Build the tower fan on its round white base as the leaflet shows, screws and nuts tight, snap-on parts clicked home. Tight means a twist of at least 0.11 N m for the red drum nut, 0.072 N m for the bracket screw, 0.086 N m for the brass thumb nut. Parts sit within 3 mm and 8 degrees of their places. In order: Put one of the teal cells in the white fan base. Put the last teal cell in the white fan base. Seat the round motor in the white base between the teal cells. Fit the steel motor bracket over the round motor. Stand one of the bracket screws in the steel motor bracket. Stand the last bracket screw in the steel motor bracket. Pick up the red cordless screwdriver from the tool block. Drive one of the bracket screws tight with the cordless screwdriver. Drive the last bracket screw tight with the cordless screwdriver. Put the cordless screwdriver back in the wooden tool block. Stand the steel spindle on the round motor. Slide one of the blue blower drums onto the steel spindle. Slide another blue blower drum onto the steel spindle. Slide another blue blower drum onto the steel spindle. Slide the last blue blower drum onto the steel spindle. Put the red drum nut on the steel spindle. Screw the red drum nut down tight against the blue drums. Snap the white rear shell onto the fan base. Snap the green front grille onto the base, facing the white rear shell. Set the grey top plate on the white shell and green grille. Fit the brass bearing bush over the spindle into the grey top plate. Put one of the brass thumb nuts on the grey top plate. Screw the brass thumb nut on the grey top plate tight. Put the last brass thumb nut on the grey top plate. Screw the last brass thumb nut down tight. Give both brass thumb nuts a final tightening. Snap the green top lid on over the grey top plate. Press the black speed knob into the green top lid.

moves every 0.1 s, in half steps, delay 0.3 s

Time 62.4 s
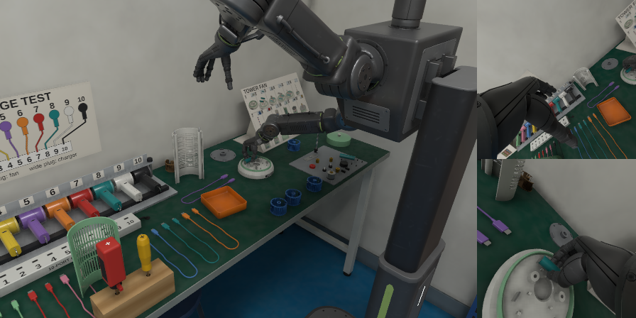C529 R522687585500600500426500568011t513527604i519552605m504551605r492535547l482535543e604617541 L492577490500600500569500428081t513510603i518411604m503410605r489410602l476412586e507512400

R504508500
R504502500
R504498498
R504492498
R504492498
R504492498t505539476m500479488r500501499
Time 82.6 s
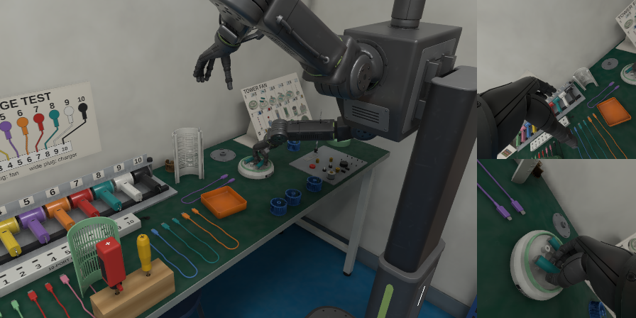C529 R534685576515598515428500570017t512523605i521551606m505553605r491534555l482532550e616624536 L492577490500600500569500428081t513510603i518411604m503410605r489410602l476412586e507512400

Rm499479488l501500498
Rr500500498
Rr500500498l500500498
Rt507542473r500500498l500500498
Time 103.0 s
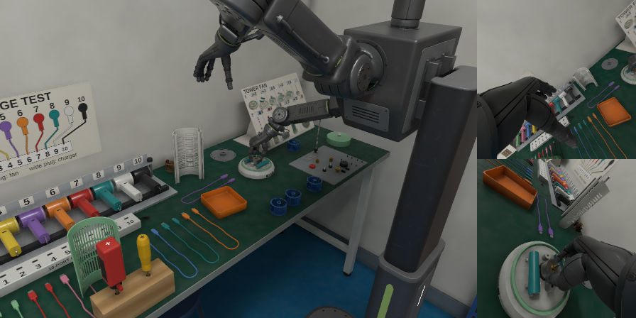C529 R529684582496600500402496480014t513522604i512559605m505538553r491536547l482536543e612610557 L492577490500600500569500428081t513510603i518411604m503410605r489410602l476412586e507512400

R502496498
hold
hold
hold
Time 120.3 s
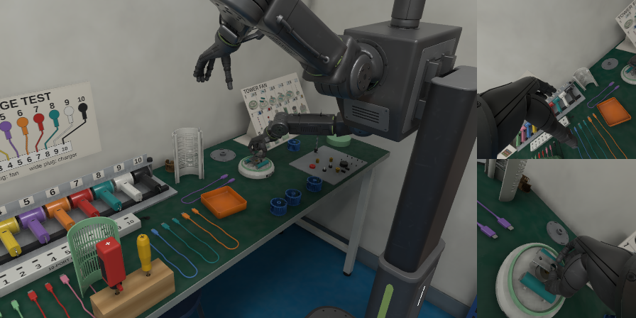C529 R529682582499600502428498569011t514522591i515554591m505538553r492534548l482534544e616622540 L492577490500600500569500428081t513510603i518411604m503410605r489410602l476412586e507512400

R504500502
hold
hold
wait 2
R504500500498502504500
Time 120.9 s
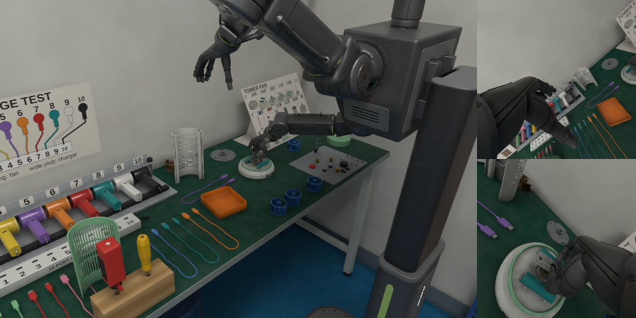C529 R529682582499600502428498569011t514522591i515554591m505538553r492534548l482534544e616622540 L492577490500600500569500428081t513510603i518411604m503410605r489410602l476412586e507512400

R506502501493504507500
R506506501493504509500
R504510500
R504512500
R502512500498500502500
R502512500
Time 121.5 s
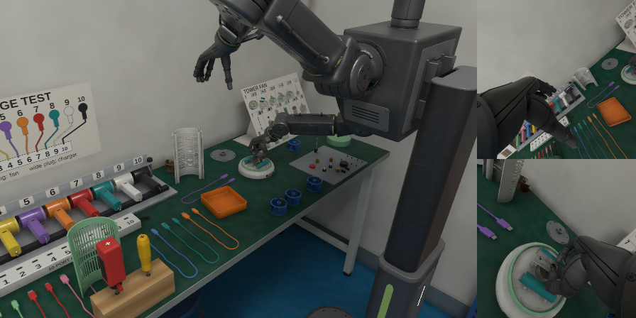C529 R530683583496600500429497570011t514522591i515554591m505538553r492534548l482534544e617622540 L492577490500600500569500428081t513510603i518411604m503410605r489410602l476412586e507512400

R502512498
R502510498
R502510498
R502508500
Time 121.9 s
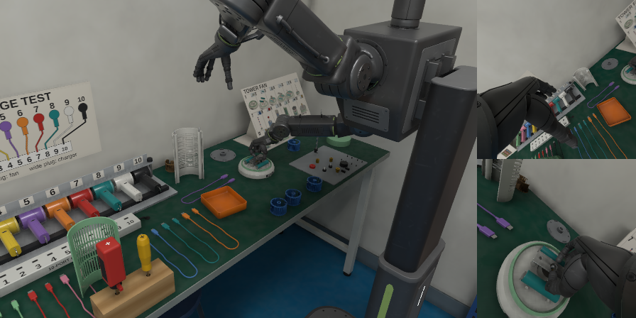C529 R530685583494600498429497571011t514522591i515554591m505538553r492534548l482534544e617622540 L492577490500600500569500428081t513510603i518411604m503410605r489410602l476412586e507512400

hold
R504502500
hold
hold
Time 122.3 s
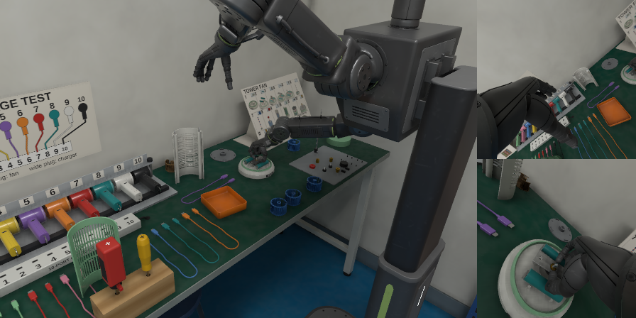C529 R529687582494600498429497571011t514522591i515554591m505538553r492534548l482534544e616622540 L492577490500600500569500428081t513510603i518411604m503410605r489410602l476412586e507512400

Rt501505498i501495498r500501500
Rt500499500i500499500r500500499
Ri500501500r500499500
Rt499498500i499502500r500499500
Rt499497501i499503500
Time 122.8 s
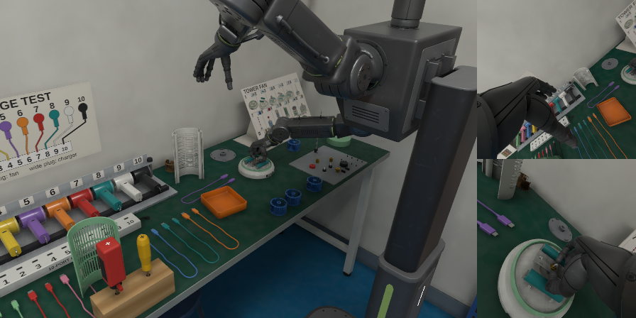C529 R530687583494600498429498571011t514522591i515554591m505538553r492534548l482534544e616622540 L492577490500600500569500428081t513510603i518411604m503410605r489410602l476412586e507512400

Rt499496501i500503500
Rt499493501i500505500m500499503r500500502l500500501
Rt499493501i500505500m500500505r500501504l500499504
Rt499493500i499505500m500500505r500500504
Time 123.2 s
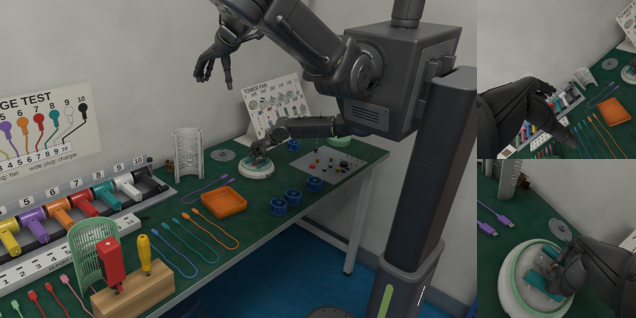C529 R530687583495600498429498571012t515522590i514556592m505538553r492534548l482534544e616622540 L492577490500600500569500428081t513510603i518411604m503410605r489410602l476412586e507512400

Rt499494500i499505500m500500505
Rt499495500m500499504r500500502l500500501
Rr500500502l501500501
Rt501496501i499503501m500500502l501500501
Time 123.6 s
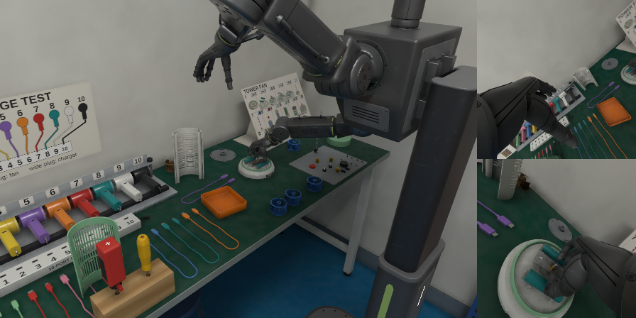C529 R529687583494600498429498571018t514518590i514560591m505537558r492534551l482533547e616622540 L492577490500600500569500428081t513510603i518411604m503410605r489410602l476412586e507512400

Rt500497501r500500502l500500501
R504488500i499502502l500500501e507498509
R504462500t500497501l500500501
R518442500r500500501l500500501
R545436497500502500500t500502500i500498500
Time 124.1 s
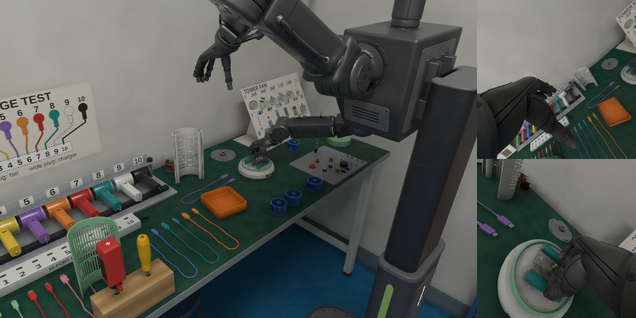C529 R529687583494600498429497571021t513516590i514562591m505536562r492534554l482533549e616622540 L492577490500600500569500428081t513510603i518411604m503410605r489410602l476412586e507512400

R583452498t500504499i500498499
R615472497500502498500
R635488498502502496500t500502500
R645498497502504496500i500499500
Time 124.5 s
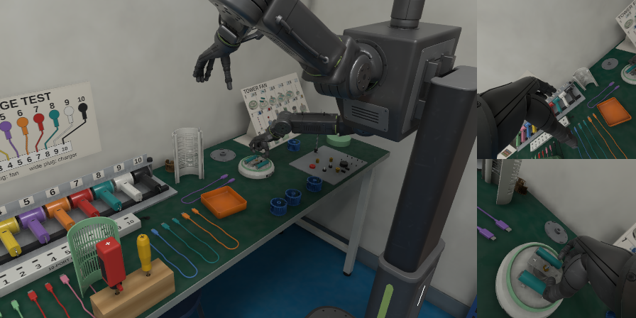C529 R532680583495600498430497571024t513514591i513563592m505537562r492534555l482533550e621623541 L492577491500600500569500428081t513510603i518411604m503410605r489410602l476412586e507512400

R650502495500504496500
R652504496500504496500
R652504496500504496500
R652502496500504496500
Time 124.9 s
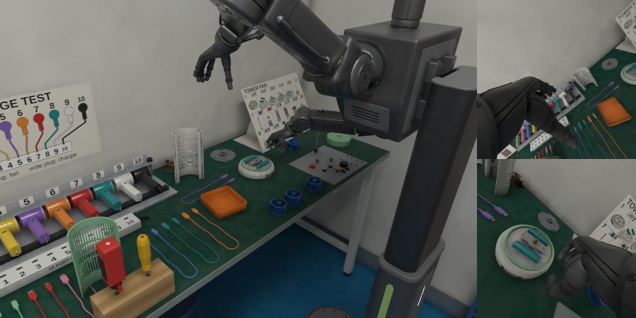C529 R551677582496600499431498572019t513517591i514562592m505537562r492534555l482533550e641625541 L492577490500600500569500428081t513510603i518411604m503410605r489410602l476412586e507512400

R651502498500504496500e627444495
R651502498
R631516497500502496500
R599538498
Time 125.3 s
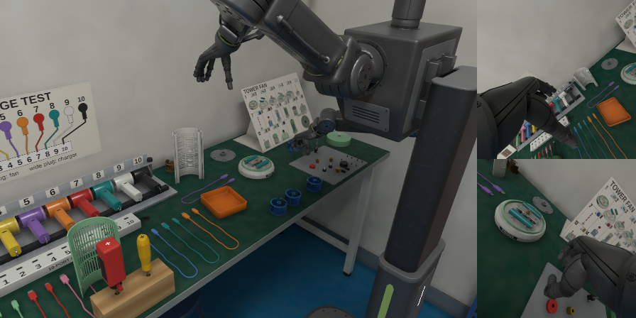C529 R576678582498600500433498574019t513517591i514561592m505537562r492534555l482533550e662621538 L492577490500600500569500428081t513510603i518411604m503410605r489410602l476412586e507512400

R561546497
R532534498500502498500
hold
hold
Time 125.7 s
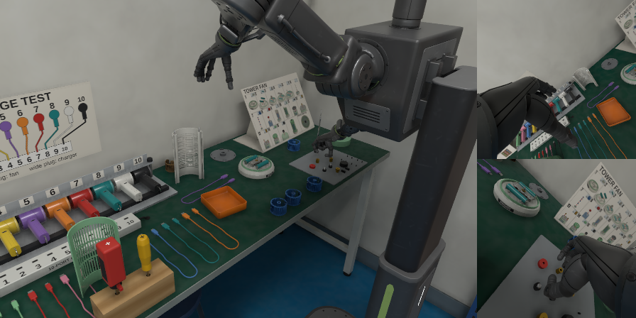C529 R597680581499600500433499575019t513517591i514561592m505537562r492534555l482533550e679612537 L493577491500600500569500428081t513510603i518411604m503410605r489410602l476412586e507512400

hold
hold
R498524498t501502500i501497500
R496546498t501505500i501495500
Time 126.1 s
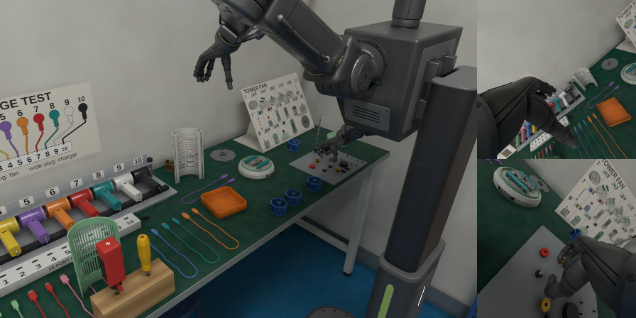C529 R601684581500600500434500575019t513517591i514561592m505537562r492534555l482533550e680612535 L492577491500600500569500428081t513510603i518411604m503410605r489410602l476412586e507512401

R496558496i501495500
R498552496
R500534498t500502500i500498500
R502518498t500502500
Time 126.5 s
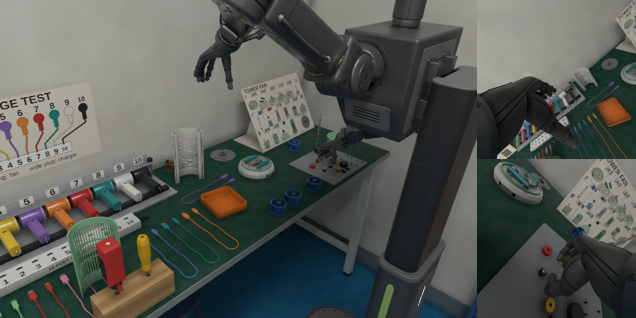C529 R601689581500600500434500575014t514520591i515557592m505537562r492534555l482533550e679613535 L493577491500600500569500428081t513510603i518411604m503410605r489410602l476412586e507512401

R502506498t500499499i500497499
Rt500503498i500494498m500500498r500500498l500500499
Rt500500499i500499500m501500500r499500500l501500500
Rt500501501i499502501m500500501
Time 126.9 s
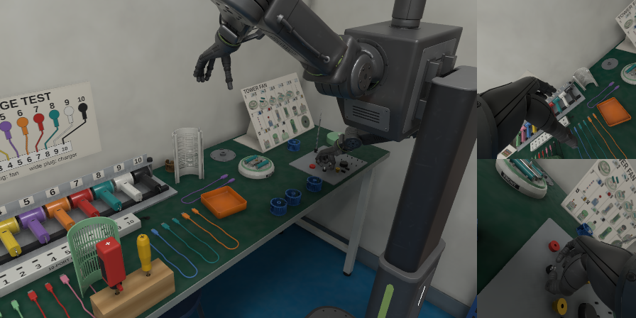C529 R601694581500600500434500575010t514523591i515555592m505537562r492534555l482533550e676616533 L492577491500600500569500428081t513510603i518411604m503410605r489410602l476412586e507512401

Ri499503501m500500501r500500501l500500501
Ri500502500
R500500498
hold
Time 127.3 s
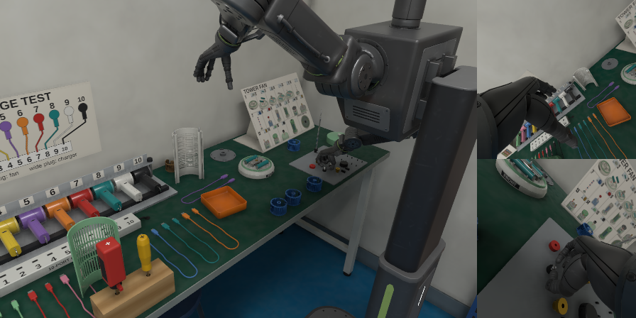C529 R601695581500600500434500575008t514524590i515554592m505536562r491534555l482533550e675616533 L492577491500600500569500428081t513510603i518411604m503410605r489410602l476412586e507512401

hold
Rt500505499i500495500
hold
Rt500504500i500495500
Ri500495500
Ri500495500
Rt500502500i500495500
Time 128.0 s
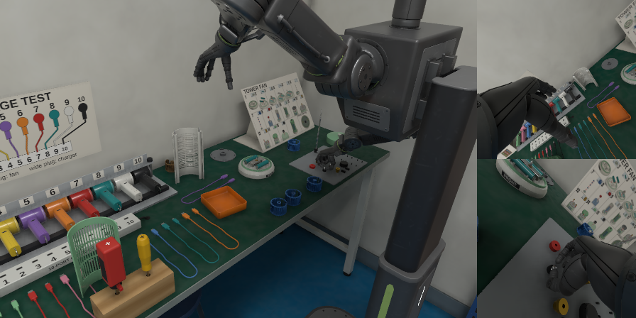C529 R600695581500600500434500575005t514526590i515553592m505536562r492534555l482533550e675616533 L492577491500600500569500428081t513510603i518411604m503410605r489410602l476412586e507512401

Rt500499499i500499499
Rt501502498i501498498m500500498r500500499l500500499
Rm500500497r500500497l501500498
Rt501504499i501497499
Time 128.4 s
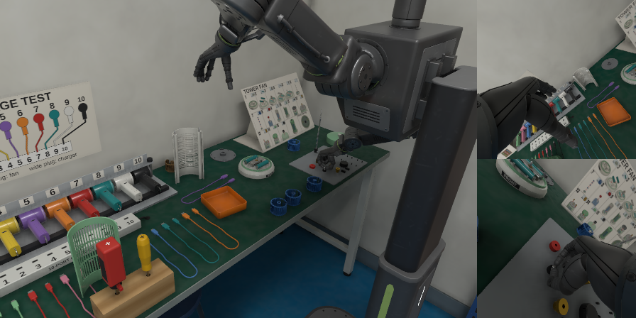C529 R600695581500600500434500575000t514529591i515547592m505536562r492534555l482533550e675616533 L492577491500600500569500428081t513510603i518411604m503410605r489410602l476412586e507512401

Rt500503499i500497499m500500497l501500498
Rr500500498l500500498
Rm500500497r500500498
Rl500501498
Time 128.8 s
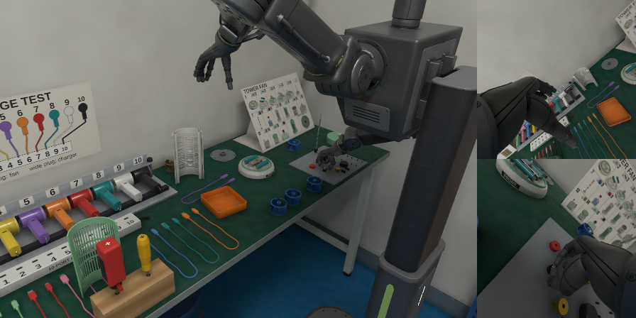C529 R600695581500600500434500575000t515529590i516547591m505536560r492534553l482533549e675616533 L492577491500600500569500428081t513510603i518411604m503410605r489410602l476412586e507512401

Rm500501498r500501498
hold
hold
hold
